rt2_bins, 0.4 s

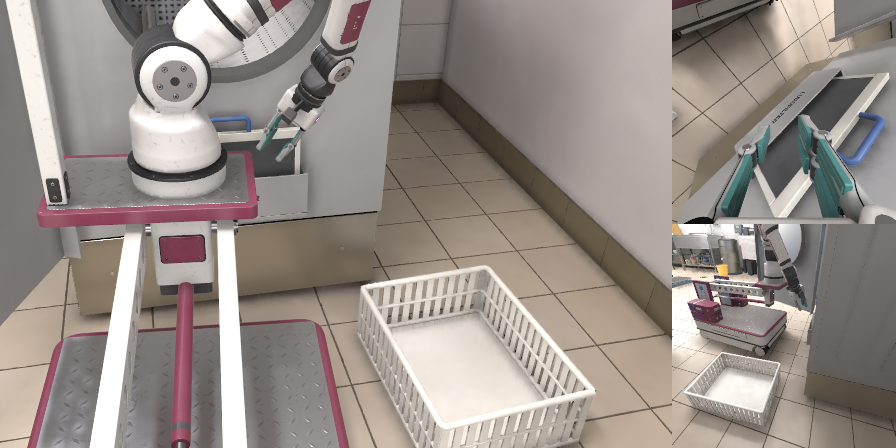R 660 -190 508, 21 46 -86, 45 74 50, 35. Camera -725 -76 1182, 83 -16 -53, -16 -99 5

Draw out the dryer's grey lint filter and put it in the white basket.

0 141 125 146 153 104 95 201
